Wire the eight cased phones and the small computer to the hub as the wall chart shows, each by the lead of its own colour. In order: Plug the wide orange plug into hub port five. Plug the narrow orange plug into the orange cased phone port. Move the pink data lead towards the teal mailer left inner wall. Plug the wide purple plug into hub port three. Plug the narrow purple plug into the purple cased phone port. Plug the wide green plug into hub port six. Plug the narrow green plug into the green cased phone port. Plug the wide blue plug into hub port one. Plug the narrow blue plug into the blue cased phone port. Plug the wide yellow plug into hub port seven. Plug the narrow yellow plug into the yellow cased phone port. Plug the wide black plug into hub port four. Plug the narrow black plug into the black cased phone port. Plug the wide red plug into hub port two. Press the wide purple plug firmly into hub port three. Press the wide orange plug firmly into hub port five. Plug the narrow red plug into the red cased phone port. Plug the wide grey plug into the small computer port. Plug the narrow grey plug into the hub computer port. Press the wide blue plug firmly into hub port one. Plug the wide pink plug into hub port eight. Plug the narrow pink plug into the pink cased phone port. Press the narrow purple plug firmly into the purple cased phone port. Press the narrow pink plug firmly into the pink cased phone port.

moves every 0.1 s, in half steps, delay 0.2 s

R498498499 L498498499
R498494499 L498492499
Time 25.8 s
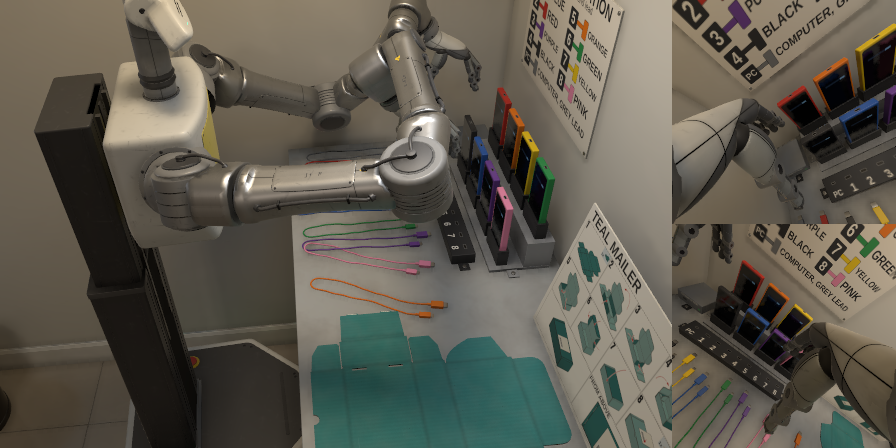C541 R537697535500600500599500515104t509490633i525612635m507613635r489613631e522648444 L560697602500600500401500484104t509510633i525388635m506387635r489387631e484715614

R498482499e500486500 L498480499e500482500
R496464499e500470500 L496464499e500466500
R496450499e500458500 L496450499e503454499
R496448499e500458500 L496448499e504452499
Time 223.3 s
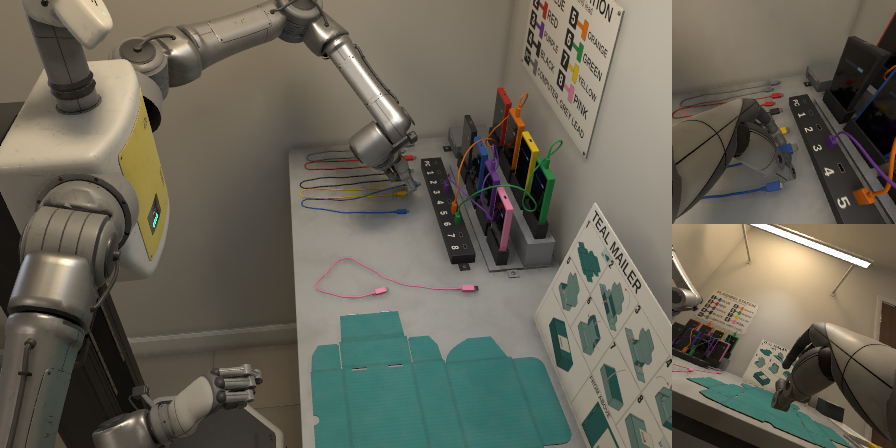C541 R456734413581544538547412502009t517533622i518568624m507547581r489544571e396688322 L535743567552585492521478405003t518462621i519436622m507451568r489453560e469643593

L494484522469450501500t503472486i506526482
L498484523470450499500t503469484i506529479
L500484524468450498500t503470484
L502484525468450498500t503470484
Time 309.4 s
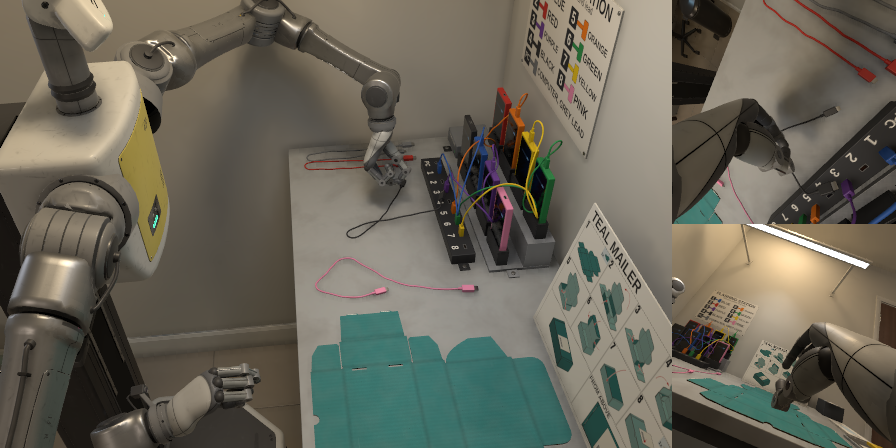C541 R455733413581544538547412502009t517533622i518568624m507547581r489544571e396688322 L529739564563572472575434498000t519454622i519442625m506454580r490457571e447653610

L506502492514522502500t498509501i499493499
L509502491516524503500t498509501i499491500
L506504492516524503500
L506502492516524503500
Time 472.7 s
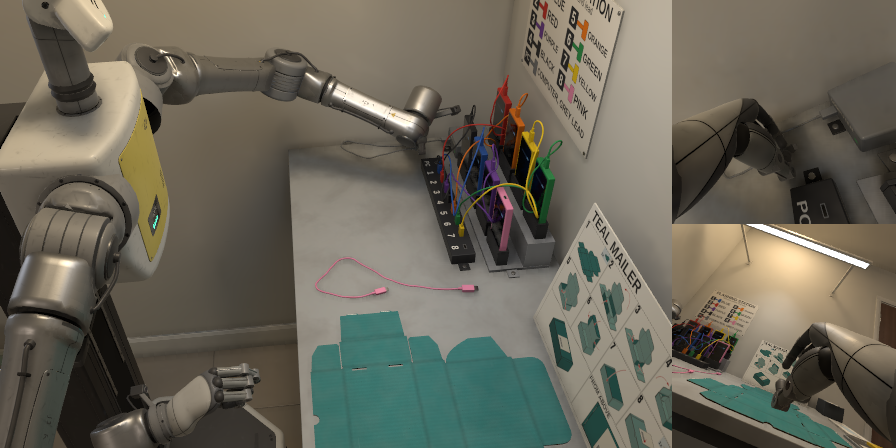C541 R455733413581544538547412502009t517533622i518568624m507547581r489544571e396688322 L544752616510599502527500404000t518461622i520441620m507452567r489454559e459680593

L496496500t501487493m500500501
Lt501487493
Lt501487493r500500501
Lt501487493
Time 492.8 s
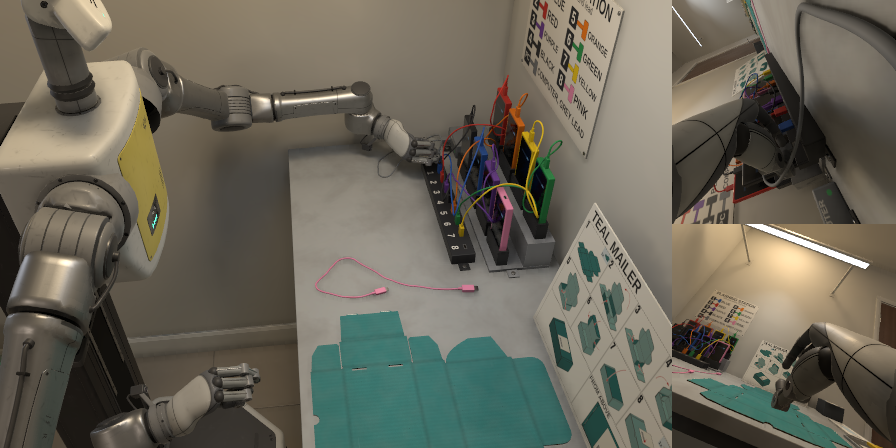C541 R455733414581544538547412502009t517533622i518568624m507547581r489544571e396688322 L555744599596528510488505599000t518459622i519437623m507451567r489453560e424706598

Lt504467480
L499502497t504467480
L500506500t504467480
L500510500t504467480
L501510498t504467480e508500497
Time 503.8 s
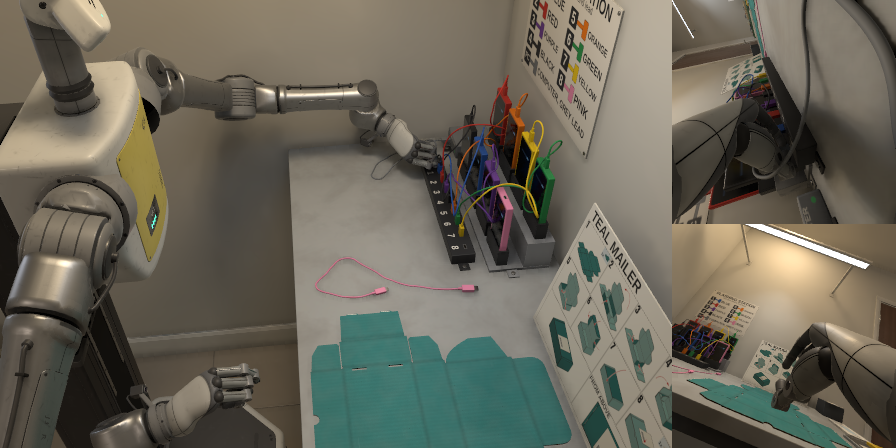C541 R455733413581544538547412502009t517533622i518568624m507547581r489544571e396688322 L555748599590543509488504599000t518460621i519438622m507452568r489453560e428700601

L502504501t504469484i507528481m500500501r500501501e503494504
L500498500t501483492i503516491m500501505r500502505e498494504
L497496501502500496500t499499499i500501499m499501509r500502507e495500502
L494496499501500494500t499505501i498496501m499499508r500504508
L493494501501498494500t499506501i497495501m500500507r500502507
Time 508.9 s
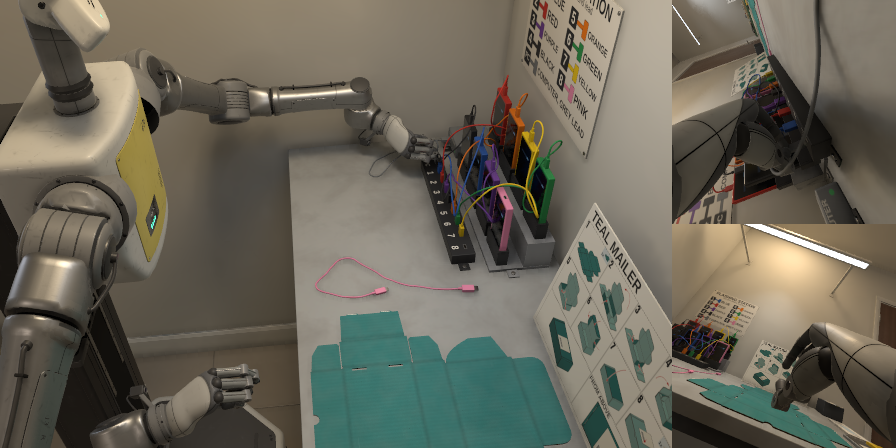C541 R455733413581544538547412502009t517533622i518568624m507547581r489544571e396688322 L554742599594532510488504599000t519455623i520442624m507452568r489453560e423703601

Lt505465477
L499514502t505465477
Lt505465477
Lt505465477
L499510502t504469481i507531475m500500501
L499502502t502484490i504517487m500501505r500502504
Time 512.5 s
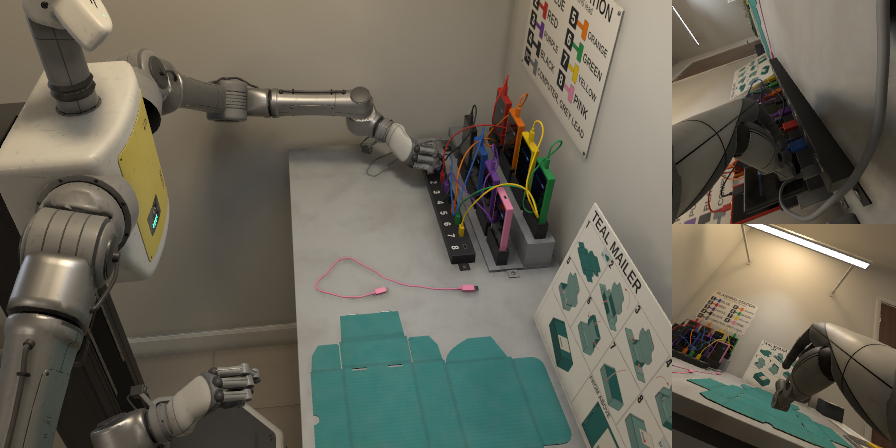C541 R455733413581544538547412502009t517533622i518568624m507547581r489544571e396688322 L555742589594533510488504599000t518460622i519437624m507453580r489456571e422702602

Lt501490496i502511494m500500497r500500497
L500502500t500492497i501510495m500500497r500500497
L500506500t500494498i501508496m500500497r500500497
L500510500t500496499i500506498m500500497r500499497
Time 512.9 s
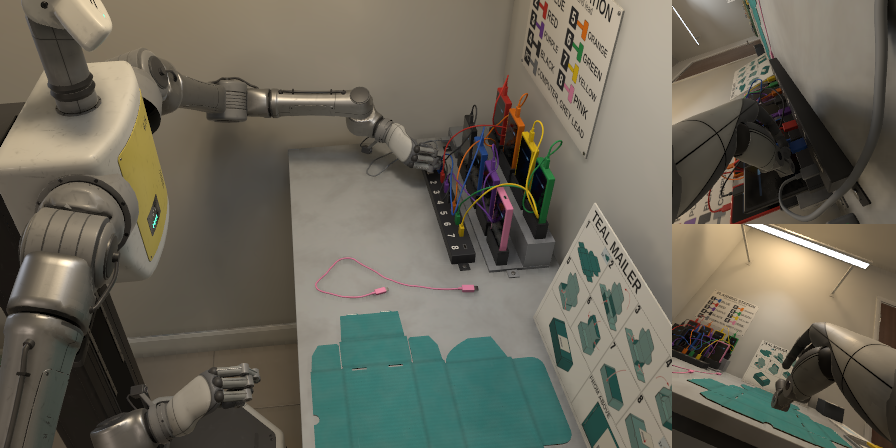C541 R455733414581544538547412502009t517533622i518568624m507547581r489544571e396688322 L555742589594533510488504599000t519455621i520440623m507453576r489456567e422702602

L501514498t500497499i500504498m500500497r500499497
L503514499t500498500i500503499m500500497r500499497
L502516501t500499500i500502499m500499498r500499498
L502518501t500498500r500499500
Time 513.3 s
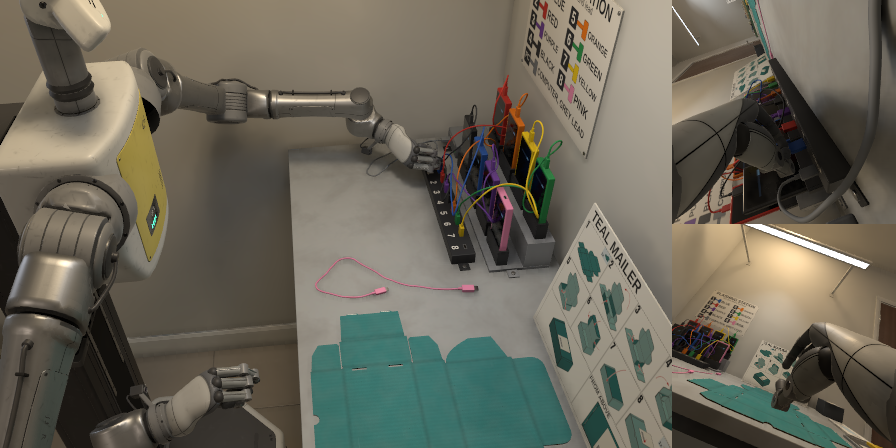C541 R455733413581544538547412502009t517533622i518568624m507547581r489544571e396688322 L555742589594532510488504599000t519456621i519441623m507453572r489455564e422703601

L502520501t500497500i501503499
Lt500497500
Lt500497500m500500501
Lt500497500r500501501
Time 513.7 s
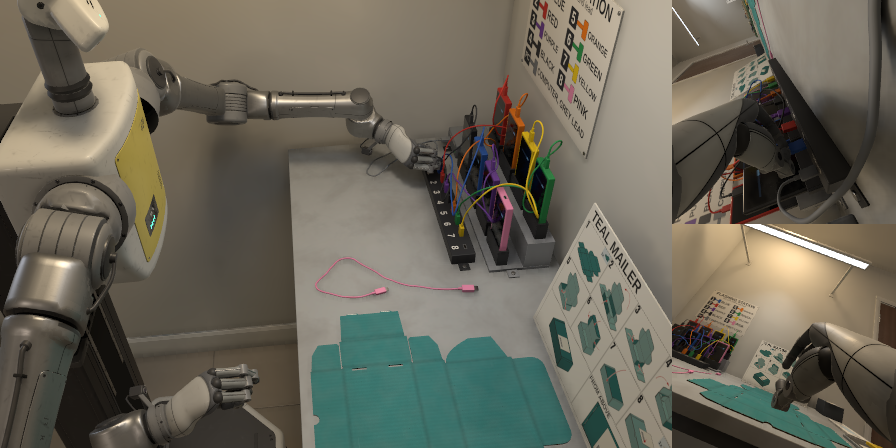C541 R455733413581544538547412502009t517533622i518568624m507547581r489544571e396688322 L555742588594532510488504599000t519457621i519441623m507452570r489454563e423704601

Lt500497500
Lt500497500m500500501
L504522502t500497500
L504524502t500497500
L504526502t500497500
Lt500497500
L504528502
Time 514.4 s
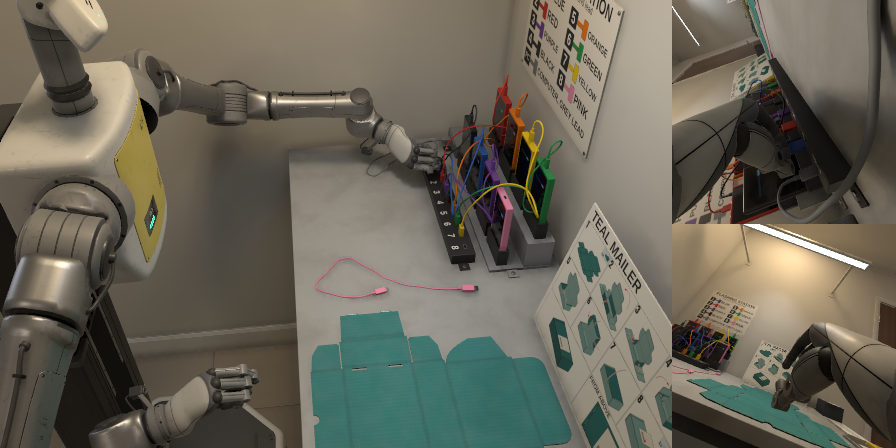C541 R454733413581544538547412502009t517533622i518568624m507547581r489544571e396688322 L555742588594532510488504599000t519457621i520441623m507452571r489455563e423704601

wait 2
L500514500t500498500i500502499m500500501r500500501
L497502501t499503501i499498500m500501503r500501503
L499500502t499508501i499493501m500502505r500501506
Lt498510501i499491501m500502505r500501506
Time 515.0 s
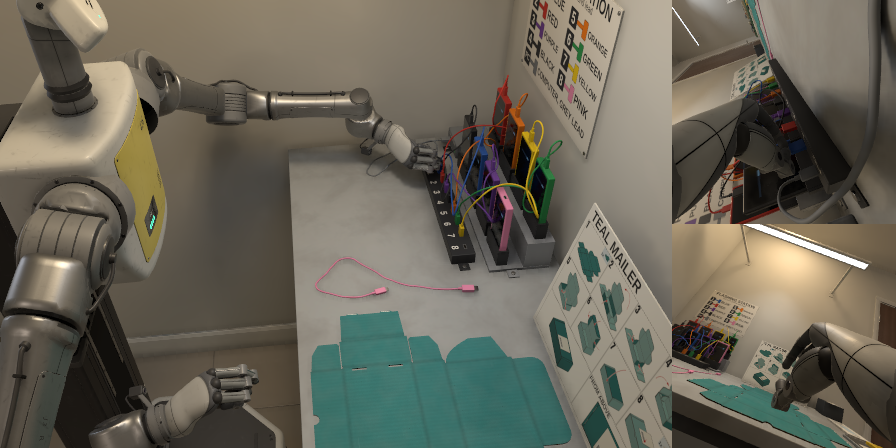C541 R455733413581544538547412502009t517533622i518568624m507547581r489544571e396688322 L555742588594533510488504599000t519457621i519440623m507453573r489455565e422703601

Lt498510501i499492501m500501504r500501505
L496498498i499494501
Lt500502500i499496500m499498503r500500501
L496496498i500499500
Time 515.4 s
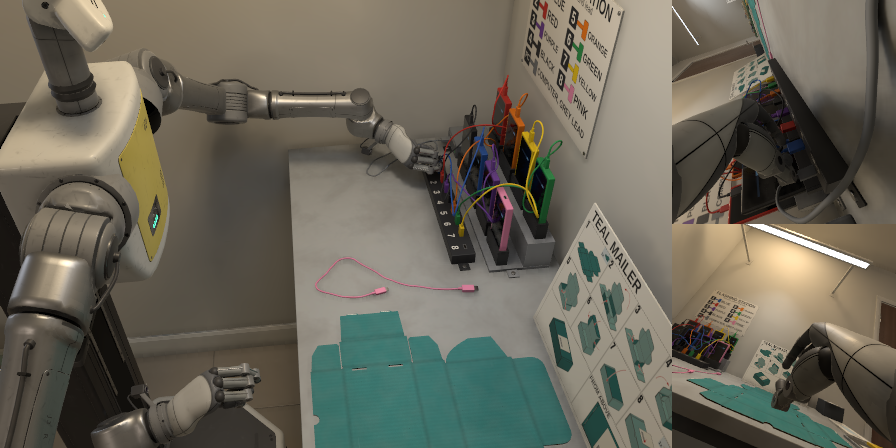C541 R455733414581544538547412502009t517533622i518568624m507547581r489544571e396688322 L555743589594533510488504599008t517467622i518431624m507455578r489457571e422703601

L487492499t500499500i500501500
L475490497i500502500e480488515
L465486490505508503500i500502500e476476524
L458484481510520507500e483468527
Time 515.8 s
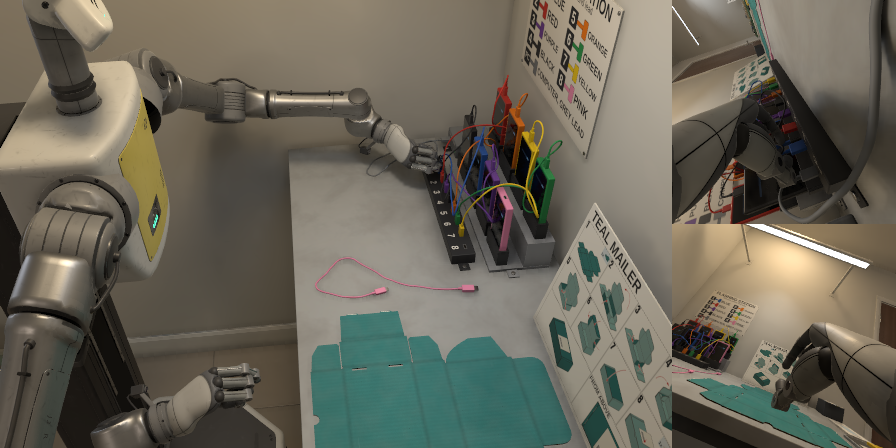C541 R455733414581544538547412502009t517533622i518568624m507547581r489544571e396688322 L554742588594533510488504599010t517467622i518430624m506453580r489457571e421703602

L461486471518534513500
L467488458525544516500
L471488449526550519500
L470486442528550520500
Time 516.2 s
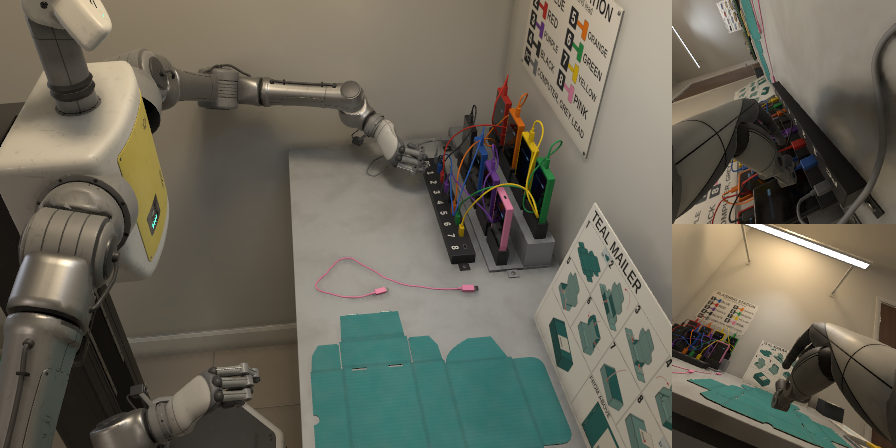C541 R455733414581544538547412502009t517533622i518568624m507547581r489544571e396688322 L545740582592540495510491599009t517467622i518431624m506453580r489457571e418694609

L471486440528550520500
L471484440529550518500e554454503
L471484440529550518500
L471484438532550517500
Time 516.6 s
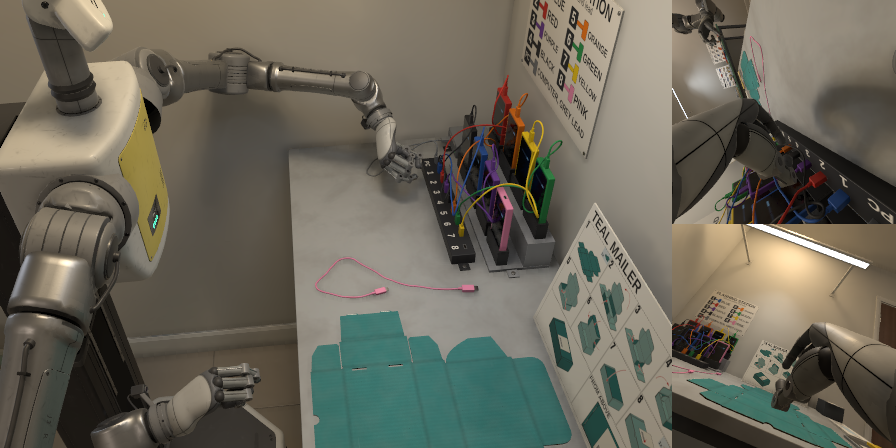C541 R455733414581544538547412502009t517533622i518568624m507547581r489544571e396688322 L538738569579555473545476586009t517467622i518431624m506453580r489456571e427685611

L475486435534550516500
L479486435535550514500
L485488433535548510500
L490492427536548508500
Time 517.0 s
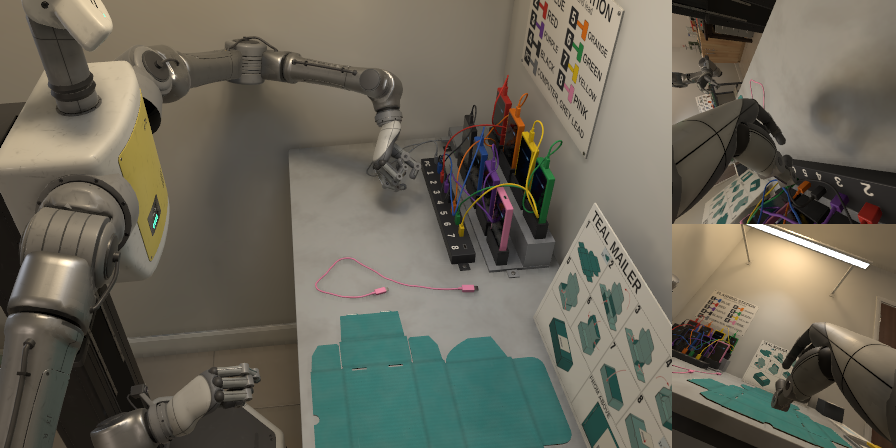C541 R455733414581544538547412502009t517533622i518568624m507547581r489544571e396688322 L532736555561570463574465557009t517467622i518431624m506453580r489456571e439678608

L494496422537546506500
L499498422539546503500
L505500423540546499500
L508502422541544497500
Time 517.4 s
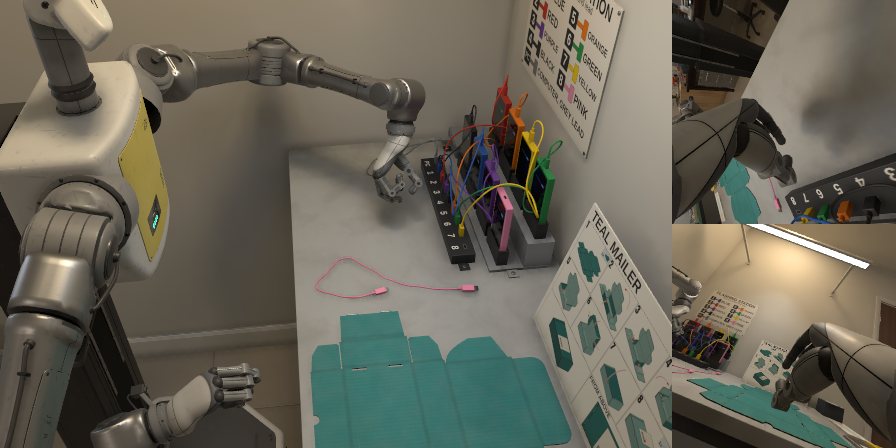C541 R455733413581544538547412502009t517533622i518568624m507547581r489544571e396688322 L530736540546582465589458518009t517467622i518431624m506453580r489456571e454676599

L511506424540542494500e579488424
L513508424539542492500
L517510426540542490500
L518512429539542487500
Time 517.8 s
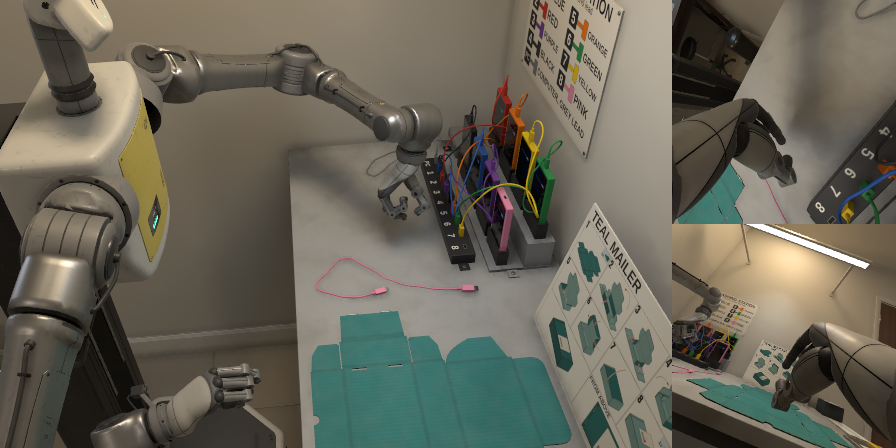C541 R455733413581544538547412502009t517533622i518568624m507547581r489544571e396688322 L533738524540589477586455476009t517467622i518431624m506453580r489456571e470674584

L520514430538542485500
L522516433537542482500e551478414
L524518439537542482500e548472412
L526518444537542482500e538482414
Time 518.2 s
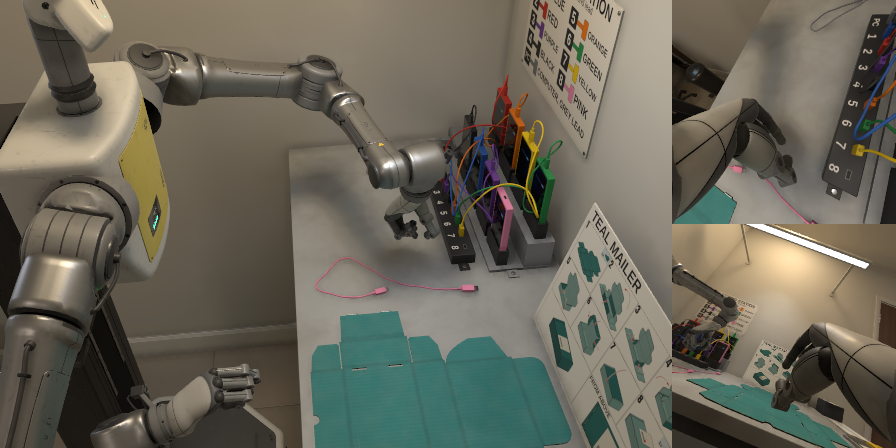C541 R455733413581544538547412502009t517533622i518568624m507547581r489544571e395688322 L538741510544589490568460439009t517467622i518431624m506453580r489456571e482672566

L527520446535544481500e534480412
L532520451533544480500e528480416
L535520459534546483500
L533522462534546485500
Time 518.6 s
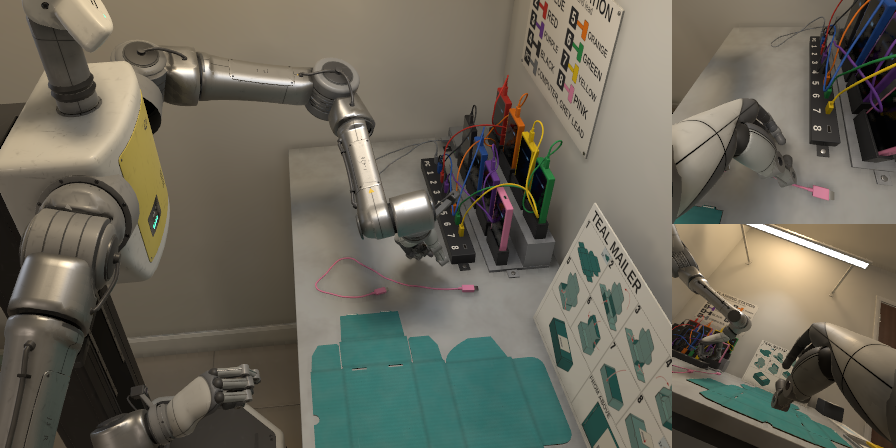C541 R455733413581544538547412502009t517533622i518568624m507547581r489544571e395688322 L545745499553585498540473412009t517467622i518431624m506453580r489456571e490667547

L530520468531542486500
L527518475527536490500
L521512483520530494500
L513508491515522496500
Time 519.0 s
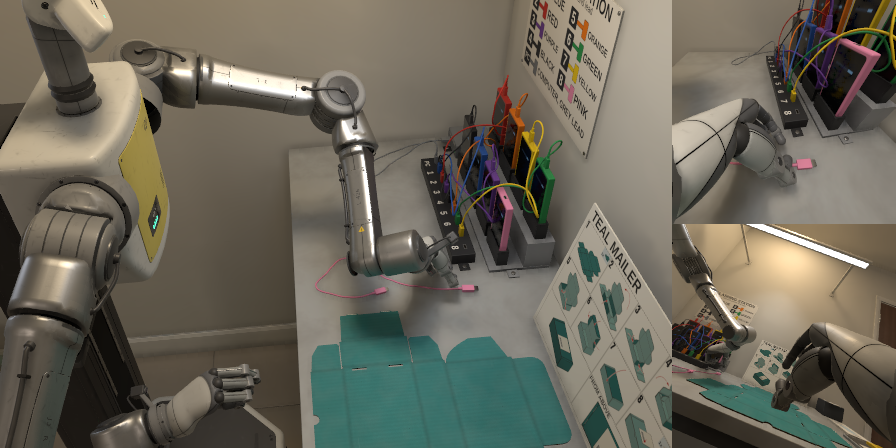C541 R455733413581544538547412502009t517533622i518568624m507547581r489544571e395688322 L552749491560580499509493401009t517467622i518431624m506453580r489456571e492668535

L504504495508512497500
L500502500
hold
hold
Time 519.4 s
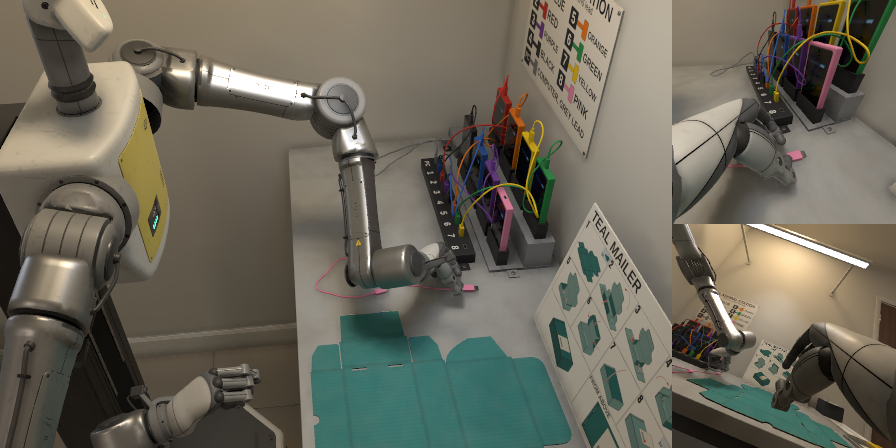C541 R455733413581544538547412502009t517533622i518568624m507547581r489544571e395688322 L555750489562579499498500400009t517467622i518431624m506453580r489456571e492668532

hold
hold
L498498504
L497498505
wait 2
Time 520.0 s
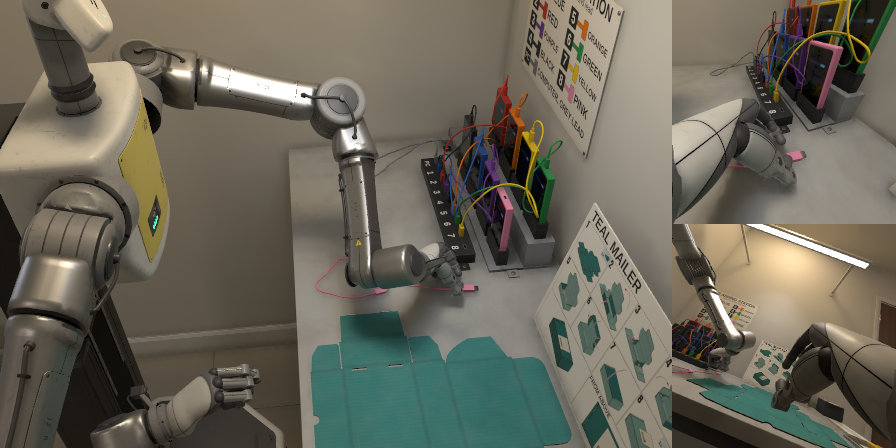C541 R455733413581544538547412502009t517533622i518568624m507547581r489544571e395688322 L555750490562579499498500400009t517467622i518431624m506453580r489456571e492668532

hold
L515512500
L530526501
L526528501
L511524501
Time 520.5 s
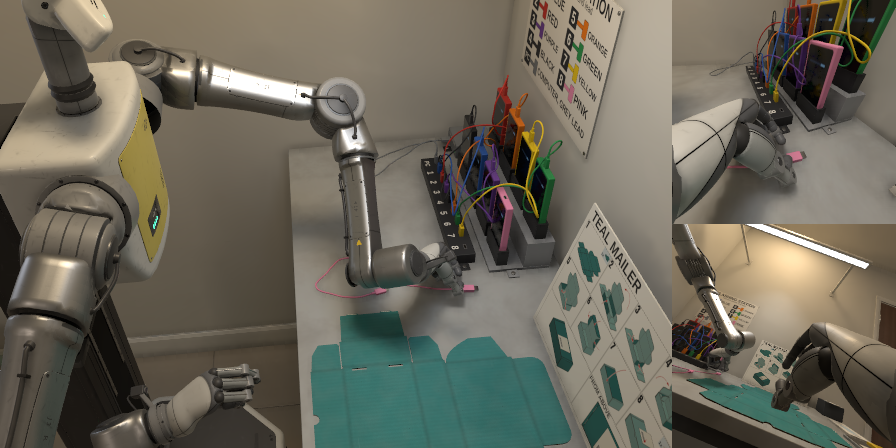C541 R455733413581544538547412502009t517533622i518568624m507547581r489544571e395688322 L557752490562579499499500400009t517467622i518431624m506453580r489456571e491670530

L502522501
L497520501
L497516501
Li500501500
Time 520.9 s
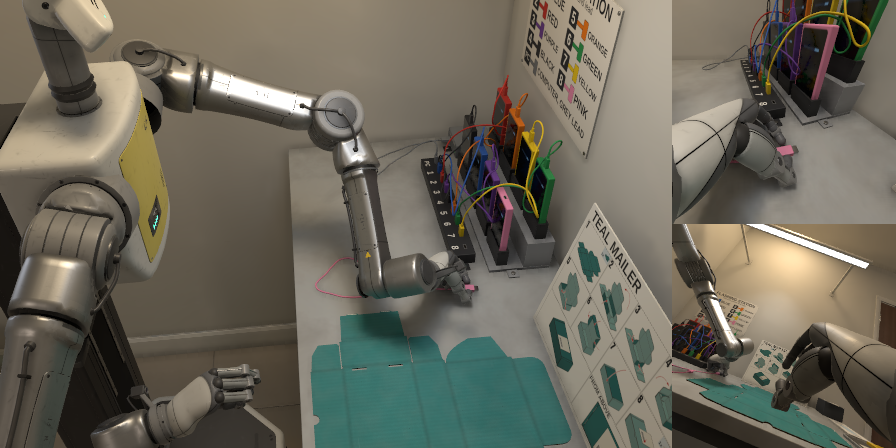C541 R455733413581544538547412502009t517533622i518568624m507547581r489544571e395688322 L560757490562579499499500400009t517467622i518431623m506453580r489456571e490674528

L496514503499500502500t500495499i500506498m500500498r500500498
L496514503t501490498i502511496m500500496r500500497
L496514503t501483495i503517492r500500497
Lt503473490i505524486m500500497r500500497
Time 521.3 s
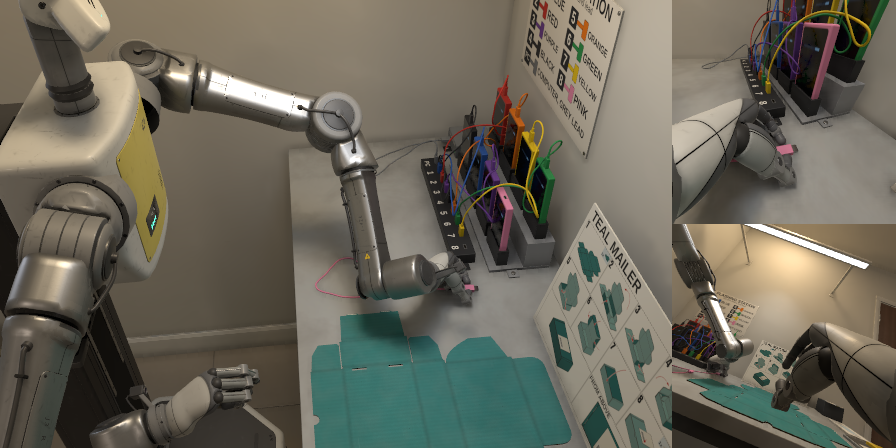C541 R455733413581544538547412502009t517533622i518568624m507547581r489544571e396688322 L560757490562578499499500400007t517466621i519433623m506453580r489456571e490674527

Lt503469486i505527481m500500497r500500497
Lt504468486i506528481m500500497r500500497
L497510507t504468485m500500497r500500497
L497498507t504468485m500500497r500499497
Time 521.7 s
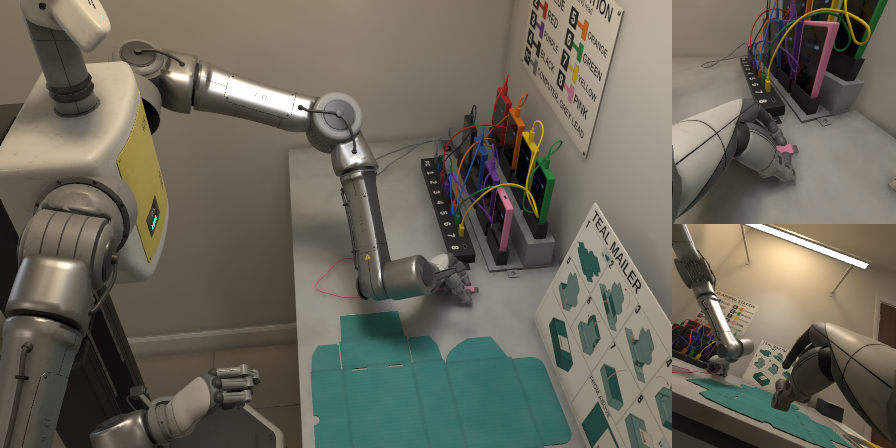C541 R455733413581544538547412502009t517533622i518568624m507547581r489544571e396688322 L560758489562579498499499400002t518463620i519436622m507453575r489456567e490674527

L497480507t503468485i506529480m500500497r500499497
L500446504t504468484m500500497r500499497
L497420501t503473487i506526483m500500497
L497440501t502478490i504522487m500499497r500499498
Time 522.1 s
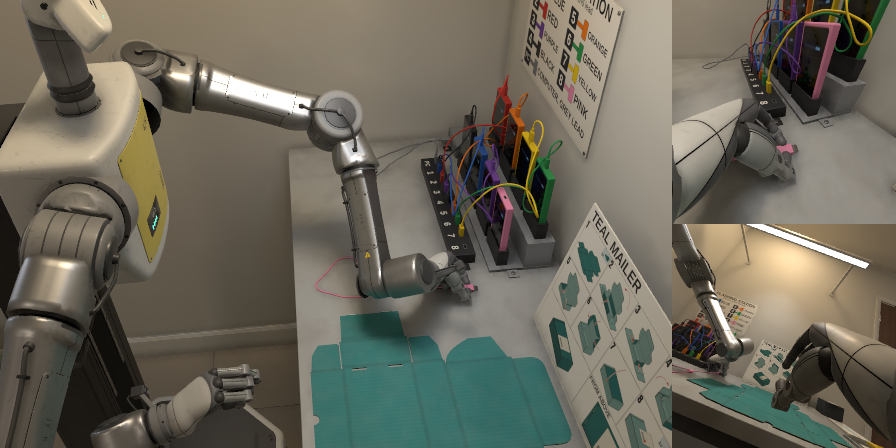C541 R455733413581544538547412502009t517533622i518568624m507547581r489544571e396688322 L560755490561579499499499400002t518462621i519436623m507453571r489455563e491670530

L497476501t502478490
L499496502t502479490m500498499r500499499
Lt501484493i503517491m500499499r500499499
Lt501487495i502514493r499498499
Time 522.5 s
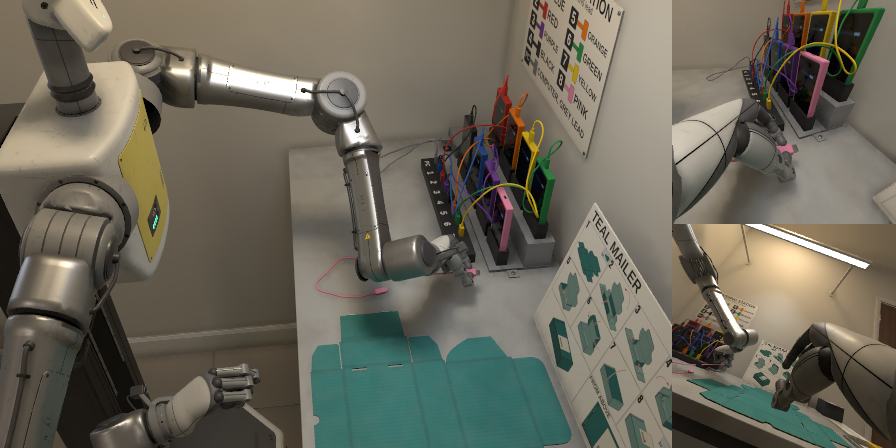C541 R455733413581544538547412502009t517533622i518568624m507547581r489544571e395688322 L560745490562579499499500400002t518462621i519436623m507452567r489454560e493665531

Lt500487495
Lt501487495
Lt501487495m500500501r500501501
L495498502494496499500t501487495
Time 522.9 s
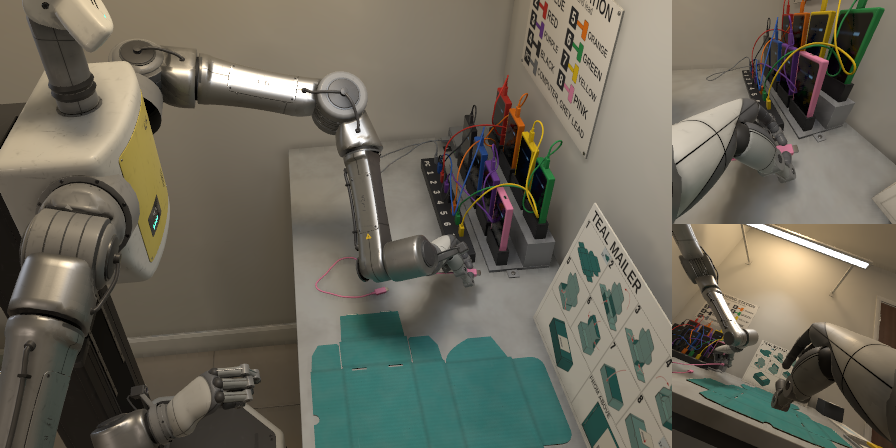C541 R455733413581544538547412502009t517533622i518568624m507547581r489544571e396688322 L560746490562579499499500400003t518462621i519436623m507451567r489453559e493665531

L488498503486490498500t501487495
L480496504474480494500t501486495
L473494505461472493500t501486495
L471490511454466494500t501486495
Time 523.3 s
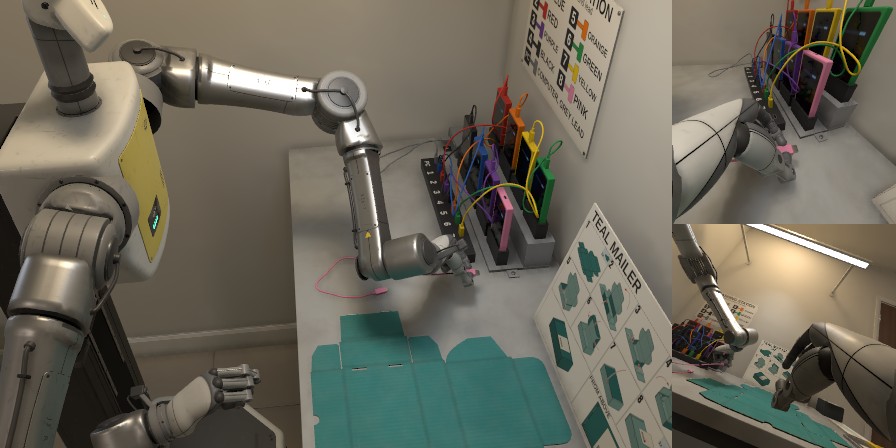C541 R455733413581544538547412502009t517533622i518568624m507547581r489544571e395688322 L559745490562578497502495400003t518463621i519436623m507451567r489454560e492665533

L469490514452462493500t501485494i503515492
L472488518452460493500t501481492i504518489
L474488519453460496500t502478490i505521487
L477488520453458496500t502474488i505524485
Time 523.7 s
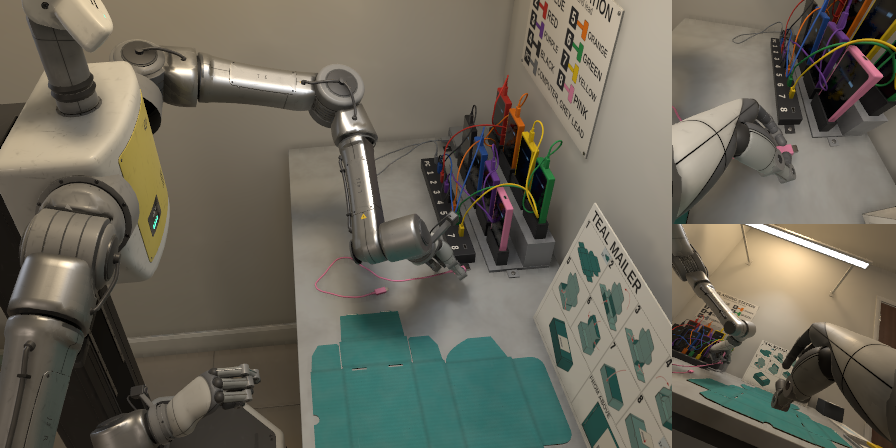C541 R455733413581544539547412502009t517533622i518568624m507547581r489544571e396688322 L553744492569572489527461412003t518462621i519436623m507451568r489454560e489669547

L478486523453456496500t503471486i506527482
L482486525455458497500t503468483i507529479
L484486525455458497500t503469483
L486486526455456497500t504467482i507531477
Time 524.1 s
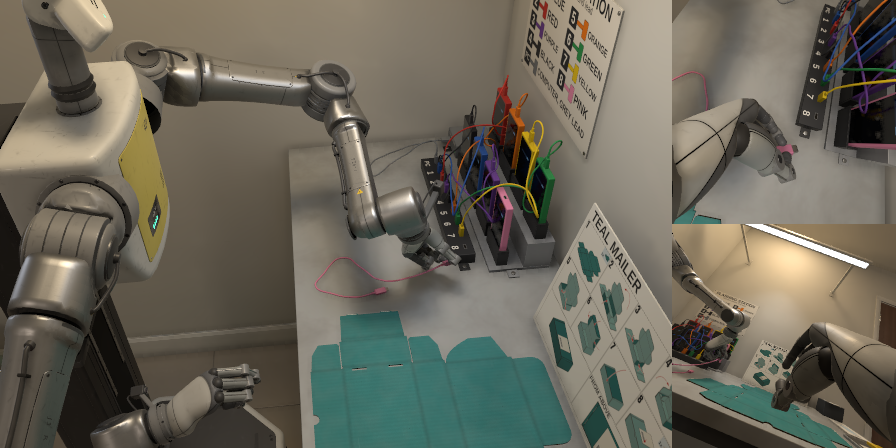C541 R455733413581544539547412502009t517533622i518568624m507547581r489544571e396688322 L549741495574566488546437438003t518462621i519436623m507451568r489454560e486672557

L489486528455456497500t504467483
L494486528454458499500t503467483i507532478
L495486529454458499500t503467482
L499488530456458499500t503467482i507532477
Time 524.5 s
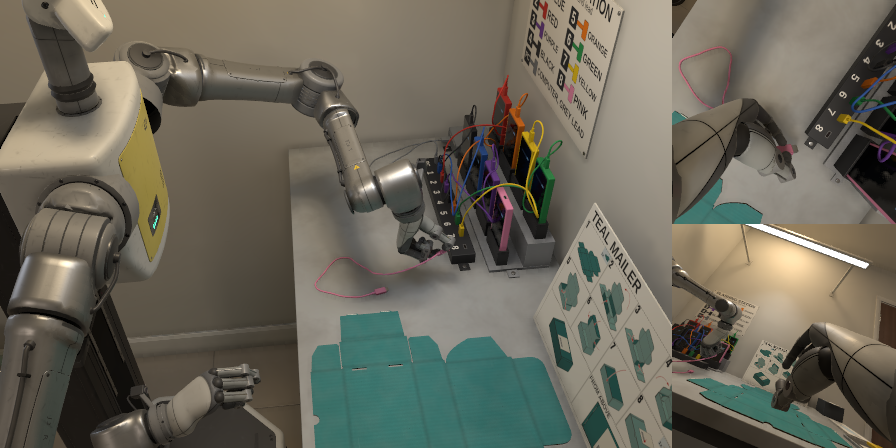C541 R455733413581544539547412502009t517533622i518568624m507547581r489544571e396688322 L547738501579561492558422479002t518462621i519436623m507451568r489454560e479677569

L504490530456458499500t503468482
L509490528455458497500t504467482
L511492527453456496500t504467482
L514494526453458496500t504467482
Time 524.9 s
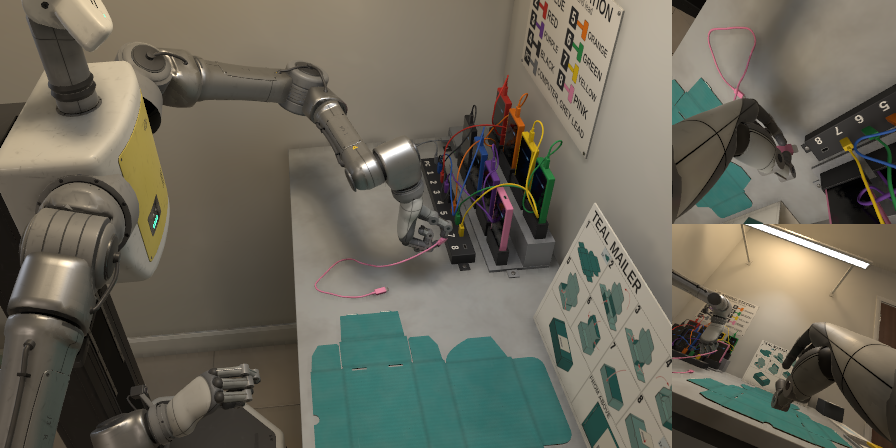C541 R455733413581544539547412502009t517533622i518568624m507547581r489544571e396688322 L547735507581559498556423529002t518461622i519435623m507451568r489454560e468684581

L517498525453460498500t504467481i507533477
L518500522453460498500t504467481
L521504521453460498500t504467481
L523508517453462496500t504467481e454562494
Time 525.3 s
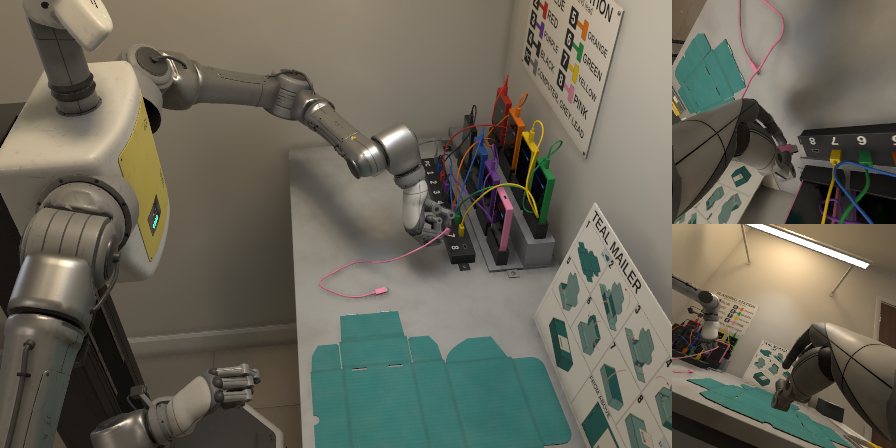C541 R455733413581544538547412502009t517533622i518568624m507547581r489544571e396688322 L551735513581558504540439569002t518461622i519435623m507451568r489454560e458692586

L523512513451462497500t504467481
L523516508451462497500t504467481
L522516504449464496500t504467481
L520518505452466495500t504467481
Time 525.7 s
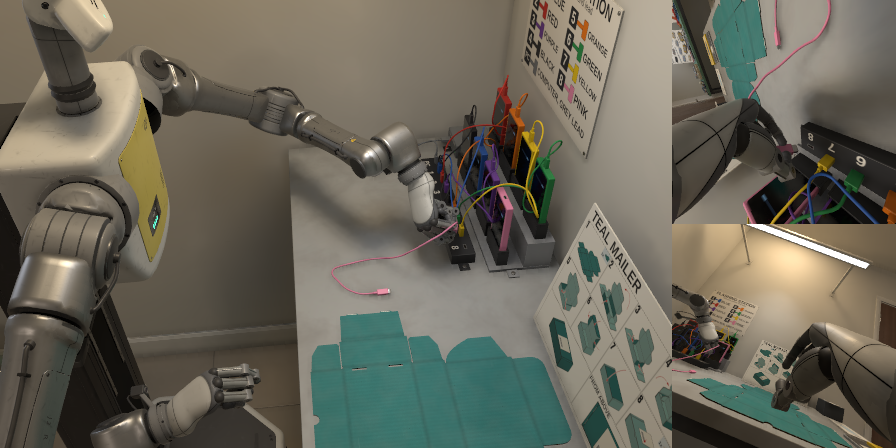C541 R455733413581544538547412502009t517533622i518568624m507547581r489544571e396688322 L556737516580559507515469594002t518461622i519435623m507451568r489454560e449705584

L516520503456468495500t504467481
L512516503464474496500t504467481
L508512502473482496500t504467481
L504510502484488497500t504468483i507531479
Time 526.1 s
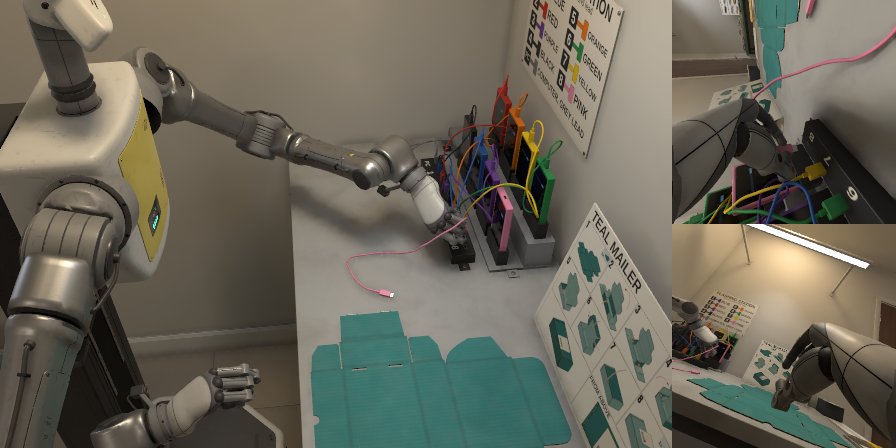C541 R455733413581544538547412502009t517533622i518568624m507547581r489544571e396688322 L561741517580560506491502600002t518461622i519435623m507451568r489454560e441717576

L500514500t503472485i506529481
L498510499t503476489i505525486m500500498r500499499
L497506501t502481492i504520490m500499498r500499498
Lt501484494i503517492m500500499r500499499
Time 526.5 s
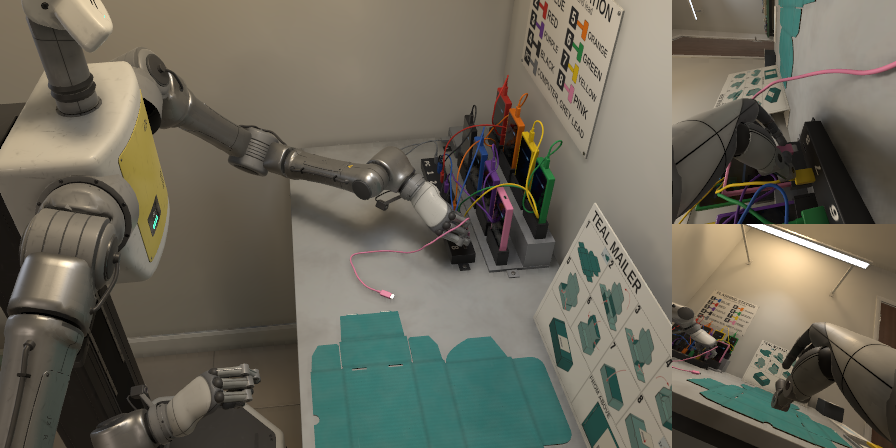C541 R455733413581544538547412502009t517533622i518568624m507547581r489544571e396688322 L562744517580560506484513598002t518461622i519435623m507451568r489454560e439721573

Lt501483493
Lt502483493m500501501r500500501
Lt502483493
Lt502483493m500500501
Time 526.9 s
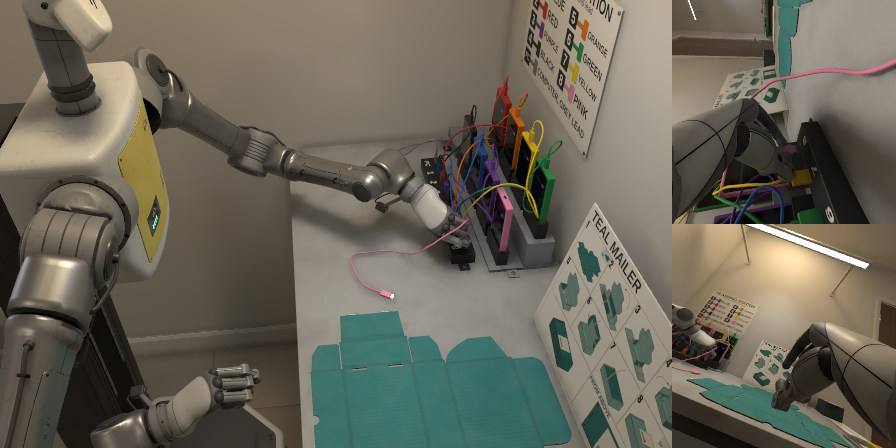C541 R455733413581544538547412502009t517533622i518568624m507547581r489544571e396688322 L562744517580560506484512598002t518462622i519436624m507451567r489453559e439721573

Lt502483493
Lt502483493
Lt502483493
Lt502483493
Lt502483493
Lt502483493
Lt502483493
Lt502483493
Lt502483493
Lt502483493
Lt502483493
Lt502483493
Lt502483493
Lt502483493
Lt502483493
Lt502483493
Lt502483493
Lt502483493
Lt502483493
Lt502483493
Lt502483493
Lt502483493
Lt502483493
Lt502483493
Lt502483493
Lt502483493
Lt502483493
Lt502483493
Lt502483493
Lt502483493
Lt502483493
Lt502483493
Lt502483493
Lt502483493
Lt502483493
Lt502483493
Lt502483493
Lt502483493
Lt502483493
Lt501483493i503518491
Lt501483493
Lt502483493
Lt502483493
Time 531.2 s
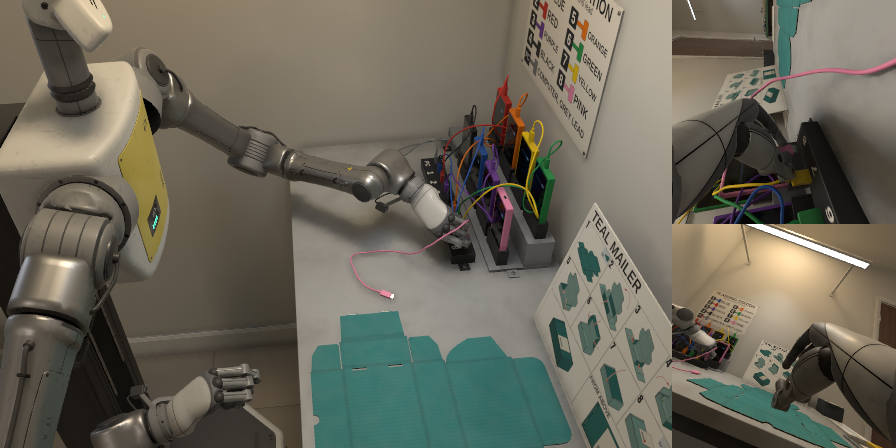C541 R455733413581544538547412502009t517533622i518568624m507547581r489544571e396688322 L562744517580560506484512598002t518462622i518436624m507451567r489453560e439721573

Lt502483493
Lt502483493
Lt502483493
Lt502483493
Lt501483493
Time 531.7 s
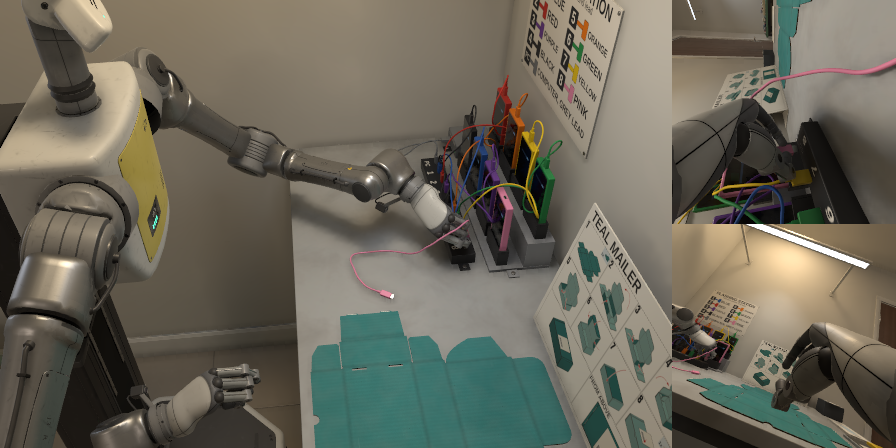C541 R455733413581544538547412502009t517533622i518568624m507547581r489544571e396688322 L562744517580560506484512598002t518462622i519436624m507451567r489453560e439721573

Lt501483493
L500500500503502504500t501483493
L500504500510504511500t501483493
L500506500513506515500t502482492i504519490
L500510500508504511500t502478490i504522487
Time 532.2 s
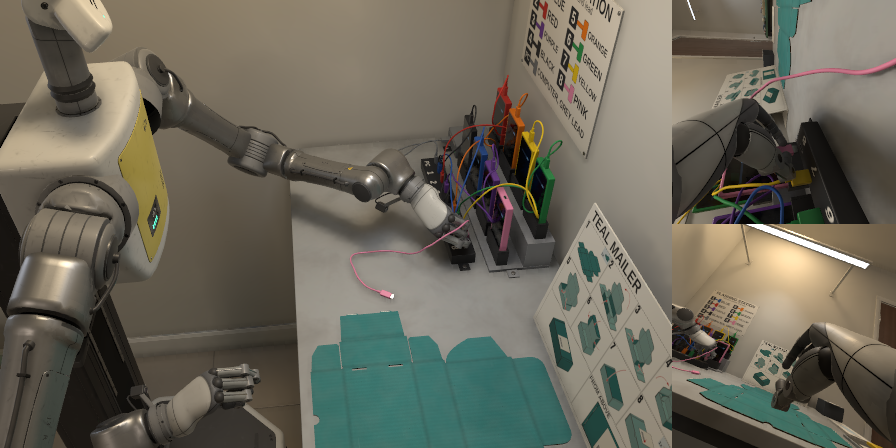C541 R455733413581544538547412502009t517533622i518568624m507547581r489544571e396688322 L562744517579560506484511598002t518462622i519436624m507451567r489453560e440720573

L500510500t503474488i506525485
Lt503471486i506528482
Lt504468483i507531479
L499502502t505465480i508533475
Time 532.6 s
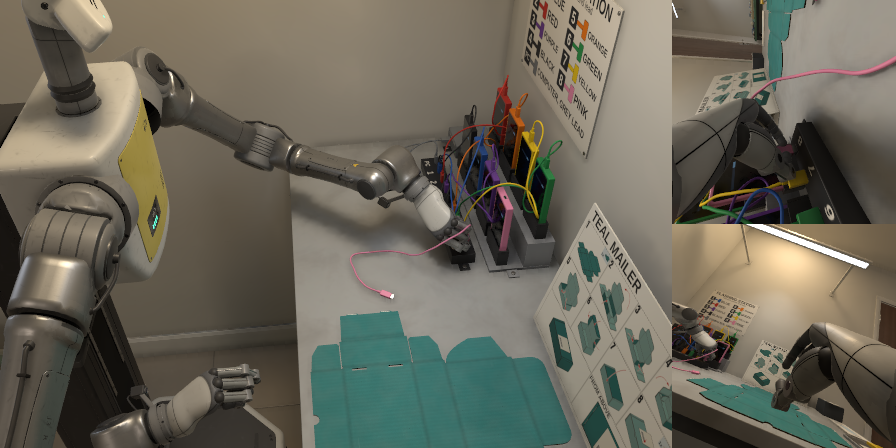C541 R455733413581544538547412502009t517533622i518568624m507547581r489544571e396688322 L562746517575565508486504599002t518462622i519436624m507451567r489453560e443717574

Lt505465480
L499504502t505465480
L497510501498498499500t505466480
L497514501497498496500t505466480
